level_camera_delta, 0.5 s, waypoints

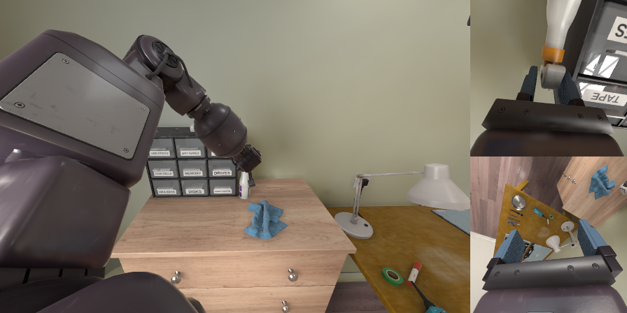R 284 -69 177, 0 100 0, -66 0 75, 94. L 46 285 663, 2 32 95, -100 1 2, 38. Camera 498, 0 40 92, 100 0 0

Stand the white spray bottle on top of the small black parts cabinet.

R500501505500500500500 L500505512499501500462
